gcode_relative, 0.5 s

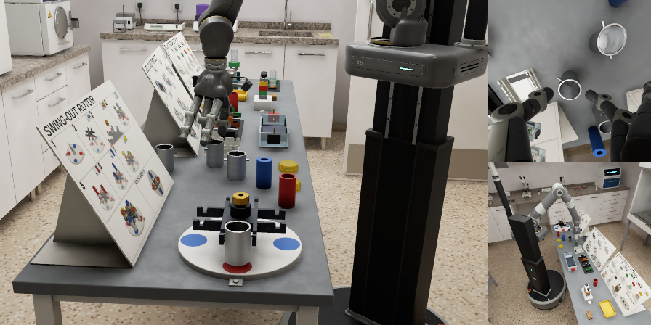R 370 -347 97, 0 0 -100, 95 32 0, 57, tips 0 -42 176, 30 124 157, 0 39 178, -30 124 157. Base. Camera 1376 660 519, -70 -63 -34, -67 74 2

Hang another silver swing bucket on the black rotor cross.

G91 G1 X-0.5 Y0.6 Z-18.4 A0.0 B0.0 C0.0 S44.5
M100 (thumb) 0.0 7.5 0.1
M100 (middle) 0.0 -6.8 0.0
